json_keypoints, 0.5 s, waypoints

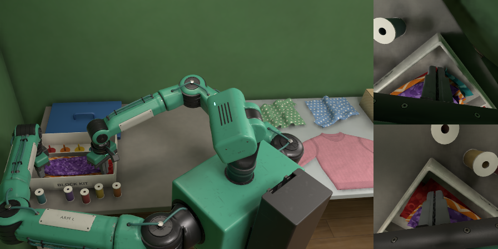R 572 150 51, 0 0 -100, -24 97 0, 2. L 706 348 53, 1 -1 -100, 99 13 1, 2. Base. Camera -329 563 1136, 55 -51 -66, -65 -76 5
{"right": {"points": [572.0, 149.9, 171.0, 574.9, 139.1, 51.1, 569.8, 160.1, 51.0]}, "left": {"points": [705.1, 348.6, 172.7, 716.8, 349.1, 52.8, 695.3, 346.3, 52.6]}, "base": [0.0, 0.0, 0.000]}

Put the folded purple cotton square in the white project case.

{"right": {"points": [571.9, 149.7, 171.0, 575.8, 134.5, 51.1, 568.5, 164.3, 51.0]}, "left": {"points": [704.9, 348.7, 173.5, 721.2, 349.9, 53.6, 690.2, 345.5, 53.4]}}
